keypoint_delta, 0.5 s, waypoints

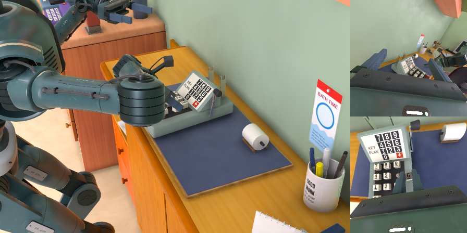R -26 660 1075, 56 75 35, 54 -1 -84, 18. L -136 485 1343, 88 7 -48, -47 -7 -88, 110. Base. Camera 1524, -2 55 84, 100 4 0

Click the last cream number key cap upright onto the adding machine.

R489505546514500484500500494 L500500500 B500500500
